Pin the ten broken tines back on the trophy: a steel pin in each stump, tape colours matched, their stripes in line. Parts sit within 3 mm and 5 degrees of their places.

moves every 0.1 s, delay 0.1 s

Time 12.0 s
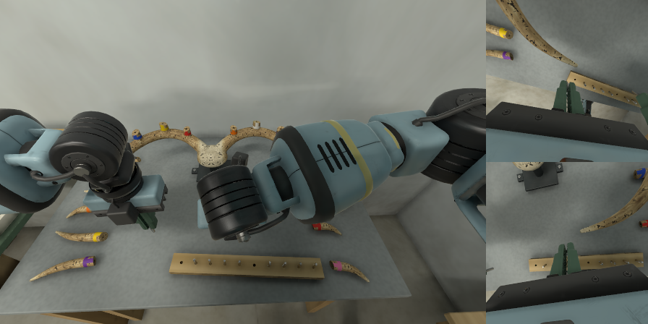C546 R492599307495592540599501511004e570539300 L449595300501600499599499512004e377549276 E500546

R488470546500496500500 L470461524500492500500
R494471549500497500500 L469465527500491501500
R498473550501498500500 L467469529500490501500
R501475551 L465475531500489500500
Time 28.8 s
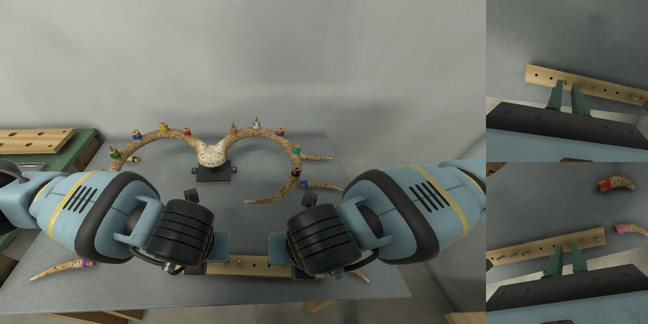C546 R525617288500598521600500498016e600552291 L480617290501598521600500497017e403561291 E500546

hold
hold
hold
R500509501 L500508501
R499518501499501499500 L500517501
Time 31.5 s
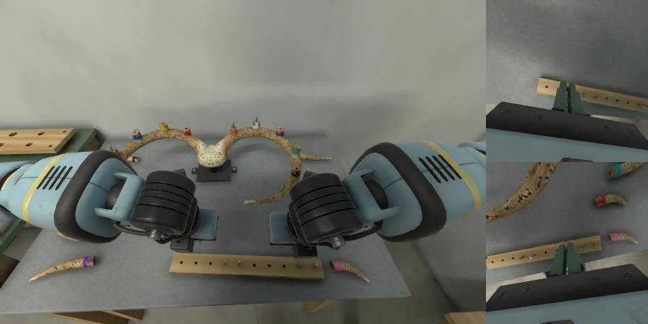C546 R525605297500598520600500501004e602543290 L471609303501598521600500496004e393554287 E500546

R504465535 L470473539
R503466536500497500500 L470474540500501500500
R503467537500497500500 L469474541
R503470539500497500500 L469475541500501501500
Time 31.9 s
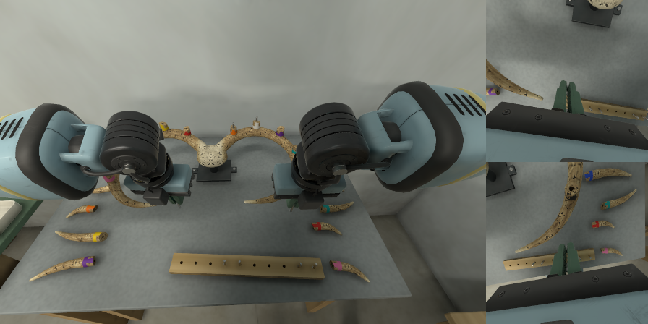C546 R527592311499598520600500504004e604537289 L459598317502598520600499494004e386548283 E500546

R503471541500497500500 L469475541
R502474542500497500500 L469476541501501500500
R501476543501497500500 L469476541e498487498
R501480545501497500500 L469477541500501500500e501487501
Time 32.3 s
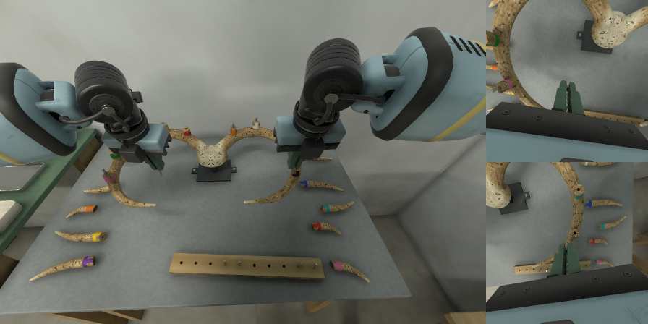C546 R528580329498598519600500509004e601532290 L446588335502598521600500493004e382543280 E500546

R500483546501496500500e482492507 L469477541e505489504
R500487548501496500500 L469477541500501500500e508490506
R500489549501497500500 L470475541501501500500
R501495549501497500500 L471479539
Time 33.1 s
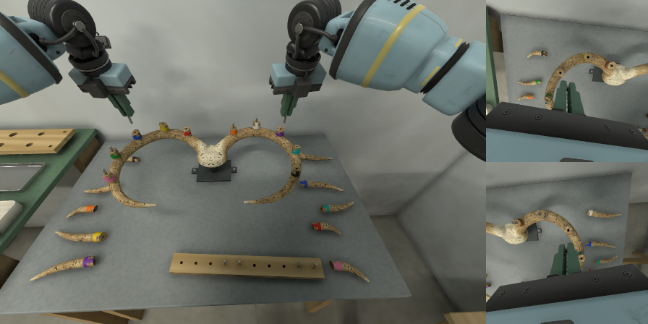C546 R528574368495598520598501519004e580530297 L421573367503598520599500489004e390535286 E500546

R500518513 L495522508500502500500
R500512505501499500500 L498515503
hold
hold
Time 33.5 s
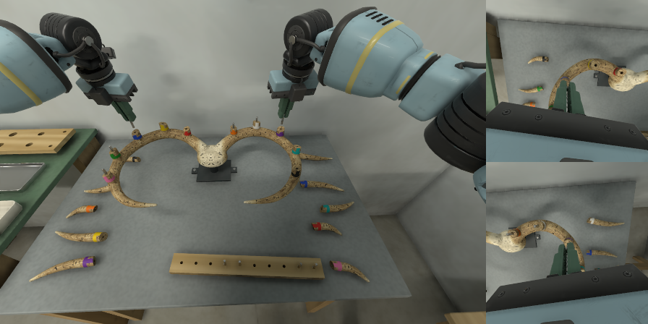C546 R528579374495598521598501521004e574533299 L419580371503598520599500486004e392538288 E500546

L501501499
hold
hold
hold
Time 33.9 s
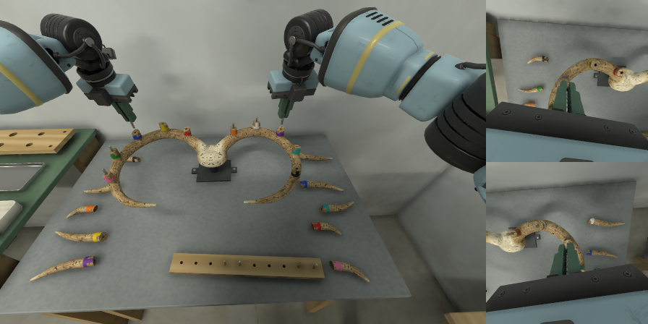C546 R528579374495598521598501521004e575533299 L419580371503598520599500486004e392538287 E500546

R500502500 L499501500
R500504500 L498503499
R500505500 L498505498
R500505500 L500505499
R500505500 L501505500
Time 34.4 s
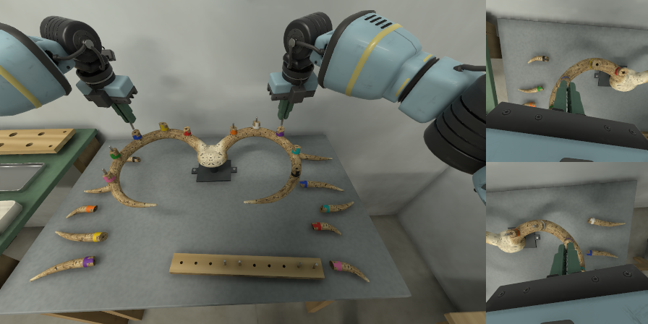C546 R528580374495598521598501521004e575534299 L418581370503598520599500486004e391539287 E500546

R500505500 L501505500
R500505500 L500506500
R500505500 L500506500
R500505500 L500506500
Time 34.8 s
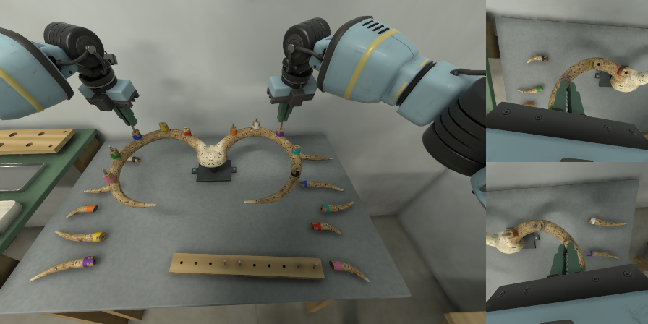C546 R528583374495598521598501521004e575535299 L419583370503598520599500486004e391540287 E500546

R500505500 L500506500
R500505500 L500506500
R500506500 L500505500
R500506500 L500505500
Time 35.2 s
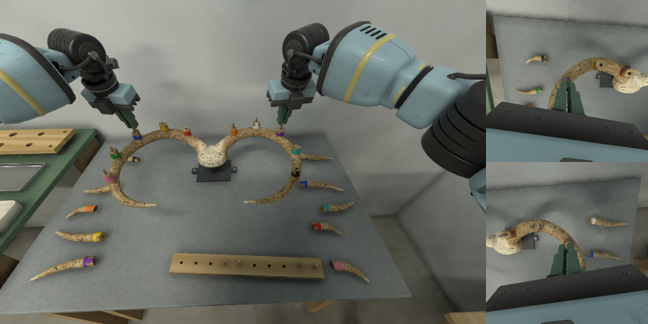C546 R528585374495598521598501521004e575536299 L419586370503598520599500486004e391541287 E500546

R500505500 L500506500
R500505500 L500505500
R500505500
R500504500
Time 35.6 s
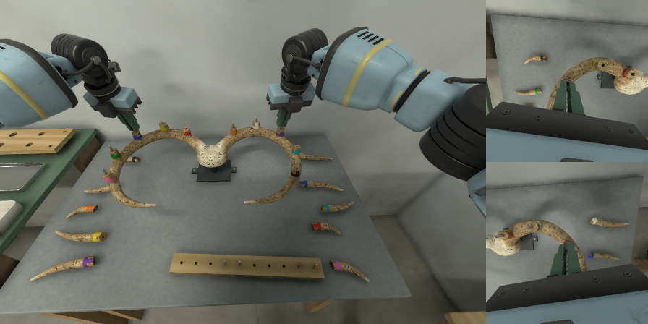C546 R528587374495598521598501521004e575537299 L419588370503598521599500486004e391542287 E500546

hold
hold
R500501500500500499513 L500502500500500500513
hold
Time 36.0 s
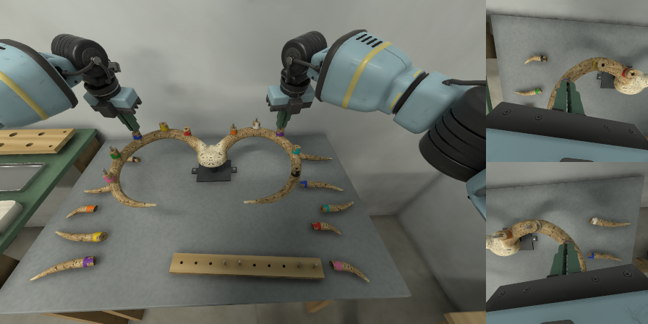C546 R528588374495598521598501521005e575538299 L419588370503598521599500486004e391542287 E500546

R500500500500500500500 L500501500
hold
R500495500 L500492500
R499486500 L500481499
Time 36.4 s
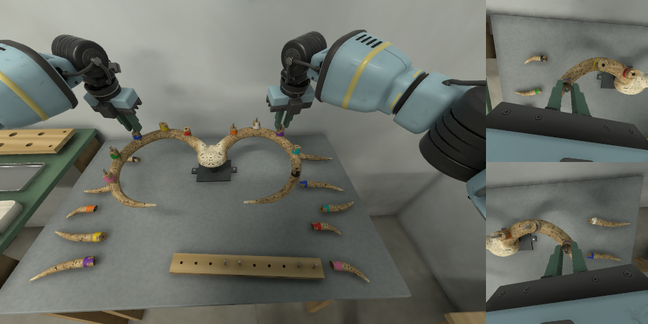C546 R528588374495598521598500521017e575538299 L419588370503598521599500486017e390542287 E500546

R500479496499501500500 L504474495501499500500
R501478488498502500500 L510474489502498500500
R502482477498503500500 L516483482502498500500
R502486466497503499500 L520495477502498500500
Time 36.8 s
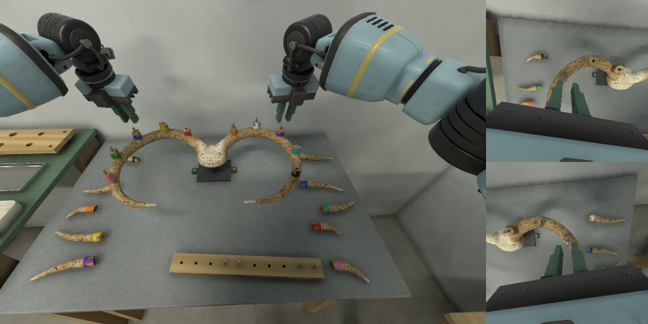C546 R528580370496598519598500519017e576534299 L421578367503597523599500488017e389538286 E500546

R503494459497503499500 L524506472502498500500
R503500456497503500500 L529513467501498500500
R503505456496504500500 L532516463
R503508456496504499500 L534517462501499500500
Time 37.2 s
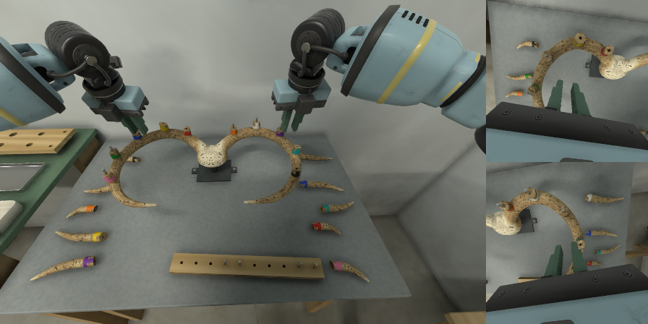C546 R530578351497599515599501514017e591532295 L434581352502597525600501491017e383540281 E500546

R503511457496503499500e522501491 L534517461501499499500e495504496
R503514457497503500500 L534517461501499499500
R503516458497504500500 L533515462
R502519459496503500500 L533516462500499500500
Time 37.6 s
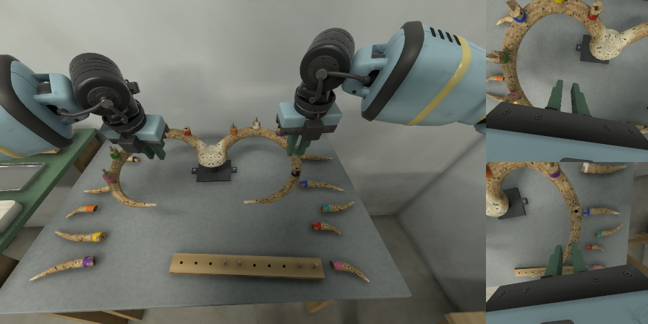C546 R531582334499599512600500509017e598533292 L447588338502596527600500492017e382542280 E500546

R502521460496503500500 L533517462500499500500
R502522460497503500500 L534518462500499500500
R503521461497503499500 L534518462501499500500
R503521462497503499500e509507495 L533518463501499500500
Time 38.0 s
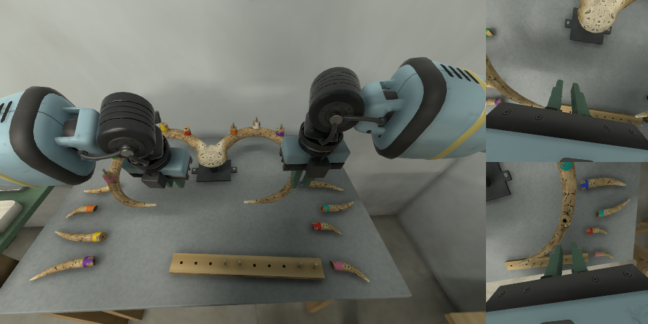C546 R532591317499600508600500505017e605537289 L462595321501596528600500494017e386545283 E500546

R502523462497502500500e508508495 L533518463
R502524463498502500500e509510495 L533519463500499500500
R502526464498503500500 L533520462501499500500
R502527465497503500500 L532522463501499499500
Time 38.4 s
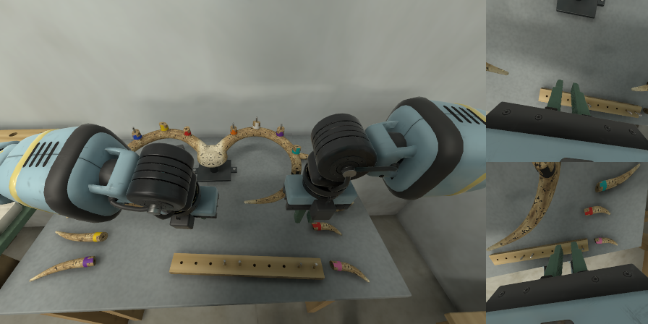C546 R533601301500600504600500501017e608541286 L476603305501596529600501495017e396550290 E500546

R502529469497502500500 L529523467501499499500
R501530476498502500500 L524523473
R501528484 L517522480500499500500
R500523493499501500500 L509521490
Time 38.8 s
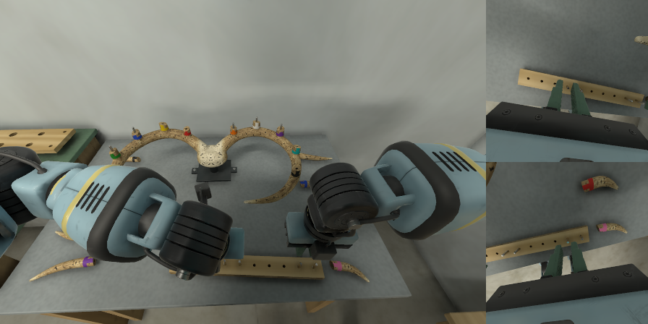C546 R533613288500600501600500497017e610548285 L487612292501595531600500496017e411558295 E500546

R500516498 L503516497500500500500
L500508500
hold
hold
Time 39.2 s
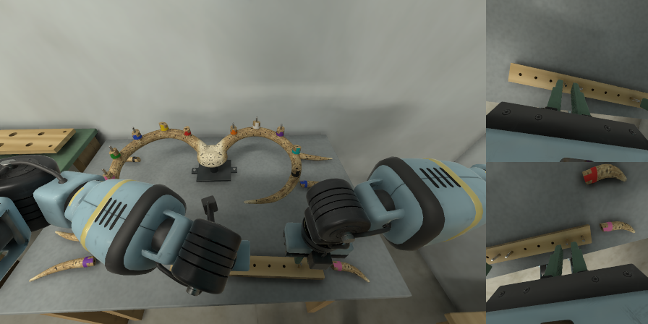C546 R533619287500600500600500497017e610553285 L489618290501595531600500497017e414563295 E500546

hold
hold
R500508500 L500508500
R500517500 L500517500
R500520500 L500520500
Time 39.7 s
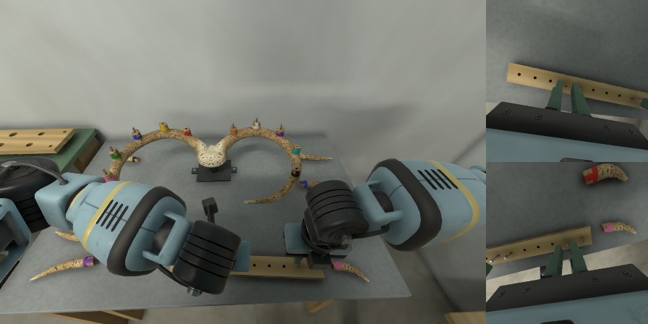C546 R533621287500600500600500497017e610553285 L489620290501595530600500497017e414563295 E500546

R500517501e498506500 L500517501
R500510500 L500511500
hold
hold
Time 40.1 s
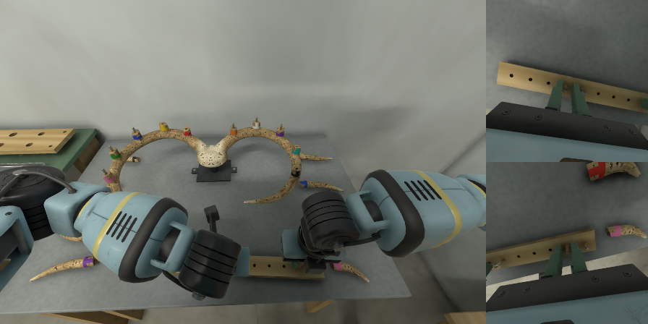C546 R533627287500600500600500497017e609556285 L489626290501595531600500497017e414567294 E500546

R501500500500499500483 L500500500500500500483
hold
R500500500
hold
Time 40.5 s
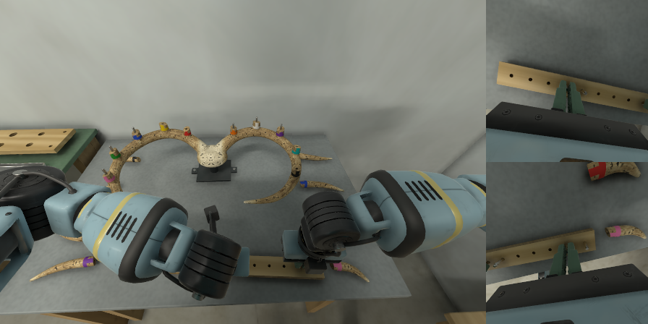C546 R533627287500600500600500498004e609556285 L489626290501595531600500497005e414567294 E500546

hold
hold
R500492500 L499489500
R500483501 L498477501
R500476504500501500500 L494471510
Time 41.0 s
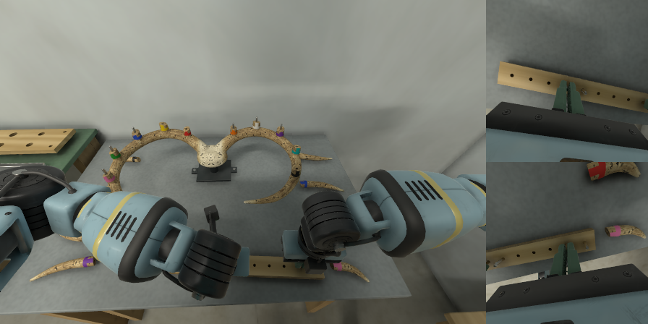C546 R533626287500600500600500498004e609556285 L489625290501595531600500497004e414566294 E500546

R501473508 L489472520500501500500
R501471516499502500500 L483473530
R502470523 L479473537500501500500
R502470527500501500500 L477474541500502500500
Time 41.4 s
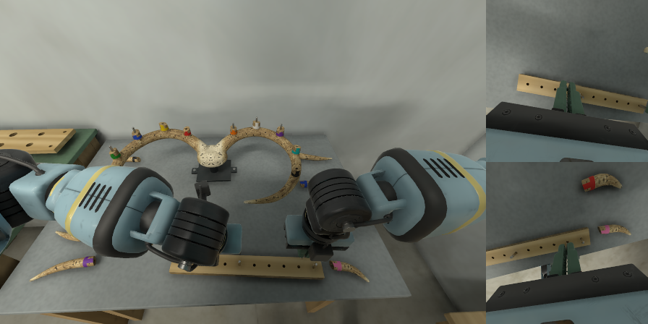C546 R534615291500600500600500496004e610550285 L484613298501595531600500496004e407558294 E500546

R502471528500501500500 L476475542
R503472529500502500500 L475476542
R503473530500502500500e495483503 L475477542501501500500
R503474530 L476477543e484483492
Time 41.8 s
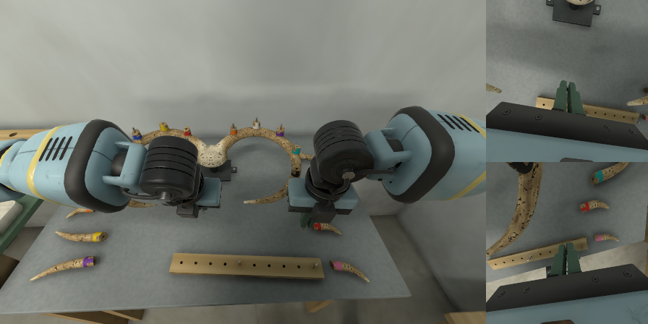C546 R535602303500600499600500494004e610543286 L474602316502595530600500494004e396549290 E500546

R502474530500501500500 L476478543500501500500
R502474531500502500500 L476478543500501500500
R503475532 L475479543500501500500
R503476532501502500500 L475478543
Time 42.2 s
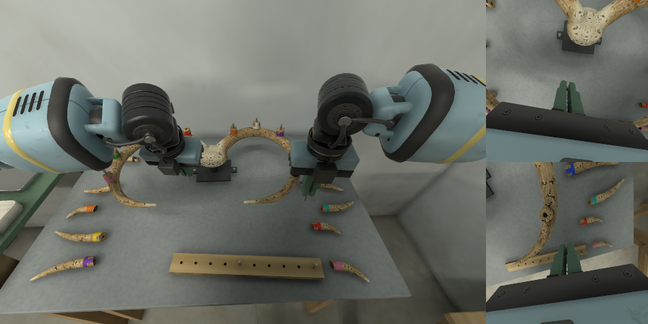C546 R536591316500600499600500491004e607537287 L463592334503595531600500492004e391543287 E500546

R503475532501502500500 L475478543501501500500
R503476532500502499500 L476479543501502500500
R503477532500503500500 L475480543
R502480533500504500500 L476479543
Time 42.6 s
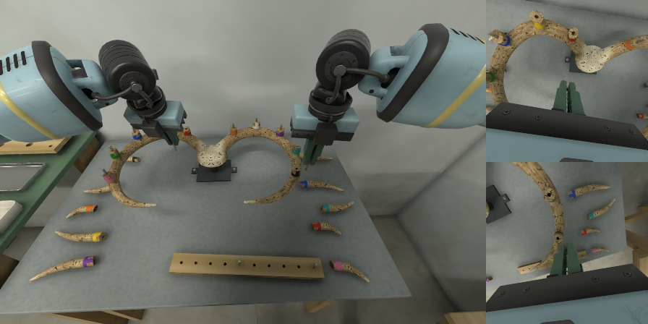C546 R537580331501600499599499489004e602533290 L453583353503595531600500491004e391540287 E500546

R502483534500504500500 L476478543500501500500
R500490534501505500500 L478482540
R499499533501505500500 L479486536501501501500
R499509526500504500500 L482497531501501501500
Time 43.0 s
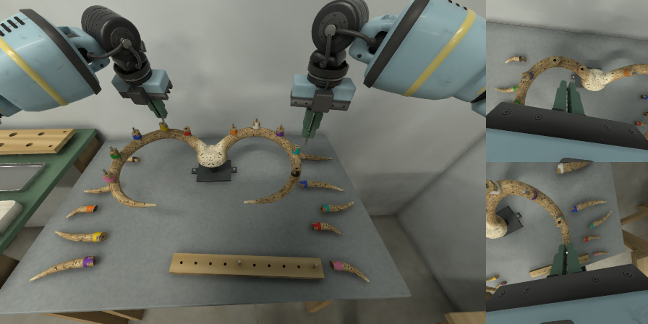C546 R538573347500600499598500481004e591530294 L441574373504595530599499489004e400535292 E500546

R500515519500503500500 L485508526501502500500
R500517511 L491518517
R499515504501501500500 L496521509
R499509500 L499514503
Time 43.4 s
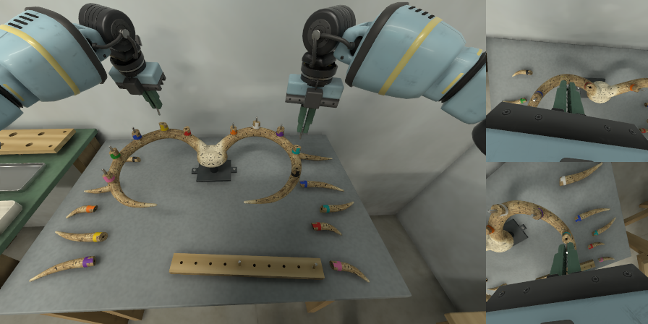C546 R538578353500600499598500478004e587532296 L436577382505595531599499487004e405537294 E500546

L500505500500501500500
hold
hold
hold
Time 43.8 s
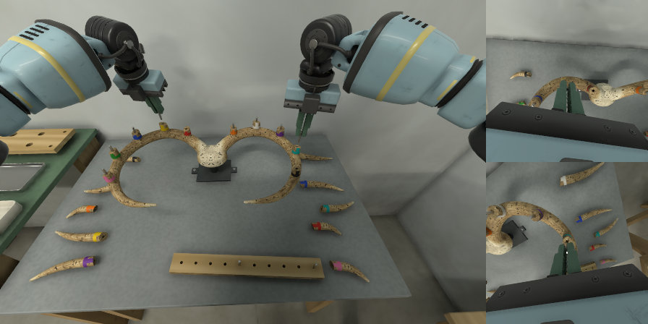C546 R537581354500600500597500477004e588533296 L436580382505595531599500486004e405538294 E500546

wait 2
R500501500 L500501500
R500504499 L500503500
R500506499 L500505501
R500506500 L500506501
R500505500 L500506500
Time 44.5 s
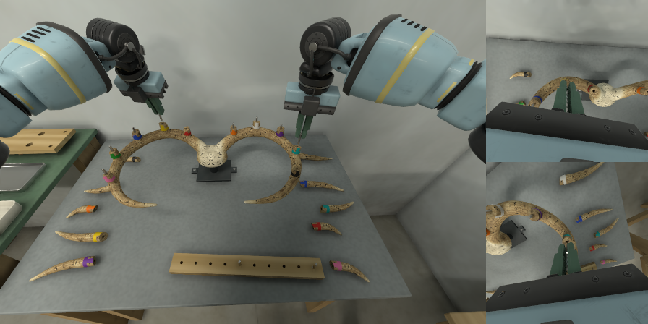C546 R537582353500600500597500477004e588534296 L436582382505595531599500486004e405539294 E500546

R500505500e500498500 L500506500
R500505500 L500505500
R500505500 L500505500
R500506500 L500506500
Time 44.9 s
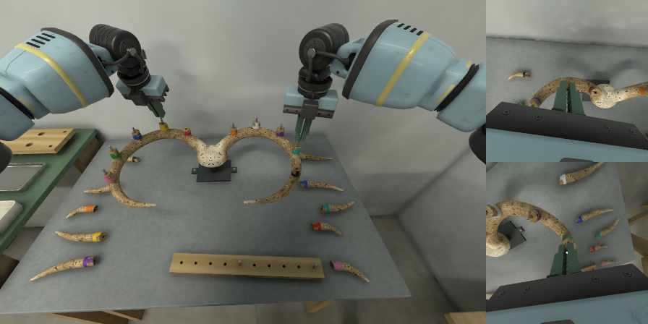C546 R538584353500600500597500477004e588534296 L436584383505595531599500486004e405540294 E500546

R500506500 L500506500
R500506500 L500506500
R501506500 L500505500
R501505500 L500505500
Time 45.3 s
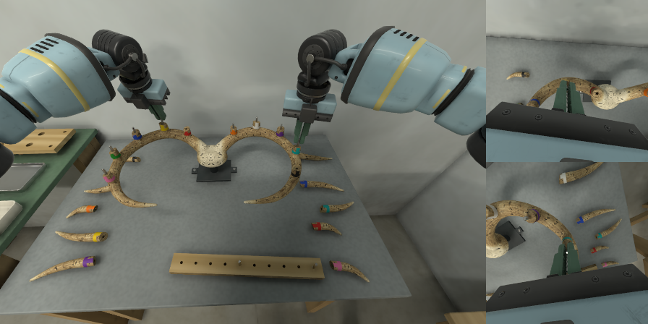C546 R537587353500600500597500477004e589535296 L436587382505595531599500486004e405541294 E500546

R500505500 L500505500
R500504500 L500505500
hold
hold
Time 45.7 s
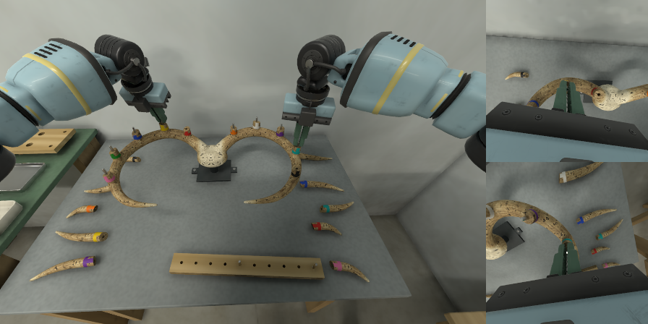C546 R537589353500600500597500477004e589536296 L436589382505595531599500486004e404542294 E500546

hold
hold
R501502501500500500513 L500501500500500500513
hold
hold
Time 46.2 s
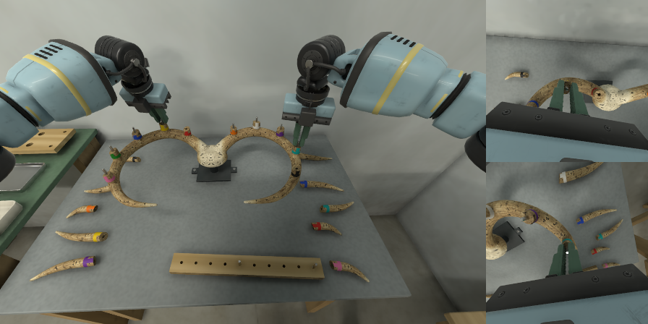C546 R538589353500600500597500477014e589536296 L436589382505595531599500486017e404542294 E500546

R499499500
R499495499 L500492500
R499488499 L500480499
R500480498 L504473494499499500500
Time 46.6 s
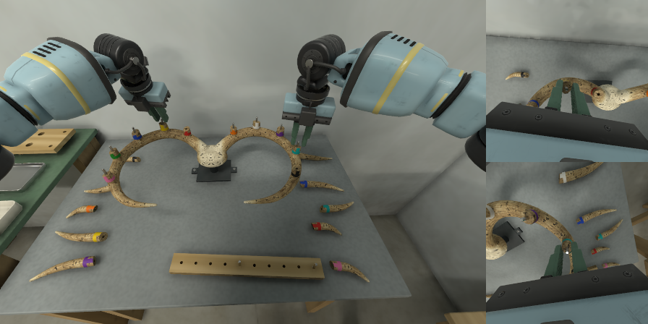C546 R537587353500600500597500477017e589535296 L436585382505595531599500486017e404541294 E500546

R501476495500499500500 L510474486498498501500
R502478489500497500500 L515484478498498501500
R502485482500496500500 L518496472498498500500
R502493476500496500500 L521507466498498500500
